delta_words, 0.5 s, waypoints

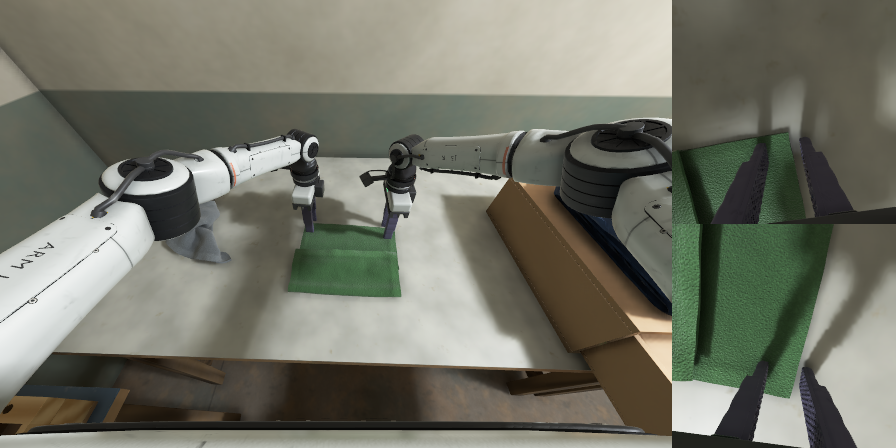R 154 518 437, 0 100 0, 3 0 100, 36. L -77 518 462, 0 100 0, 12 0 99, 36. Base. Head 0 49. Camera 1334, 0 75 66, 100 0 0

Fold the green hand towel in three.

R down 5 near 1 close 4 L down 4 near 2 tipaway 0 close 4 B500500500
